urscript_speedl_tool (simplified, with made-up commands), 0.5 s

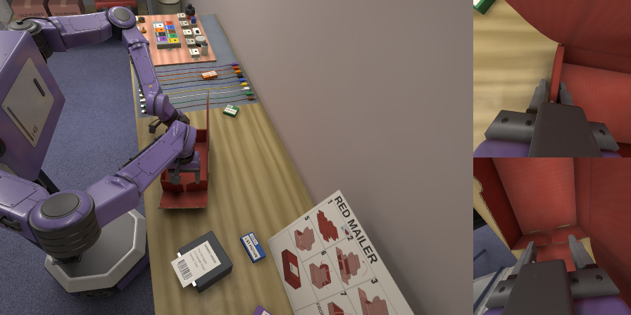R -99 749 480, 1 100 1, 100 -1 7, 65. L -108 807 713, 51 86 7, 7 4 -100, 26. Base. Camera 832, 7 79 61, 100 -9 0

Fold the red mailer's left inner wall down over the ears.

right: speedl(in_tool([0.000, 0.000, 0.000, 0.00, 0.00, 0.00]), a=5)
right: rq_move(75)
left: speedl(in_tool([0.000, 0.000, 0.000, 0.00, -0.01, 0.01]), a=5)
left: rq_move(199)
set_base([0.000, 0.000, -0.002])
